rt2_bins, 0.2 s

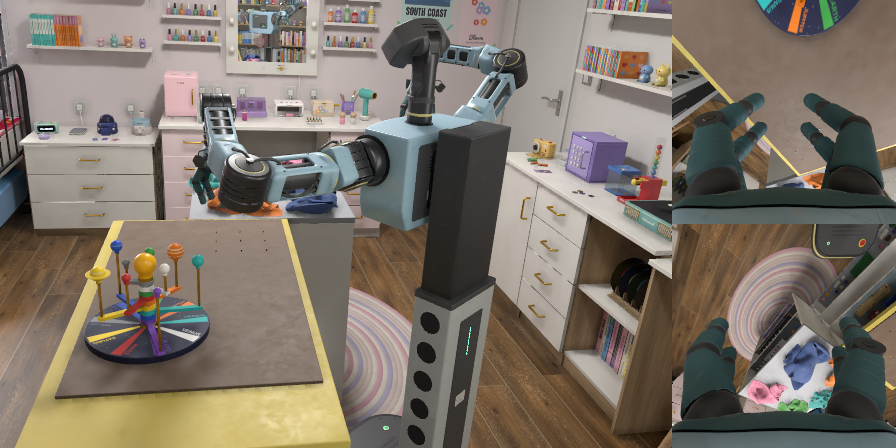R 354 -442 371, 0 0 -100, 0 100 0, 112, tips 19 -66 131, 19 66 131, -19 66 131, -19 -66 131. L 354 381 270, 0 -1 -100, 93 36 0, 40, tips 19 28 131, 19 -28 131, -19 -28 131, -19 28 131. Base. Camera -796 1267 766, 61 -71 -36, -74 -67 5

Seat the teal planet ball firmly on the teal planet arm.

1 128 128 128 128 128 128 0 128 128 128 128 128 128 128 128 128 128 128 128 128 128 128 128 128 128 164 128 128 128 128 128 128 128 128 128 128 128 128 128 128 128
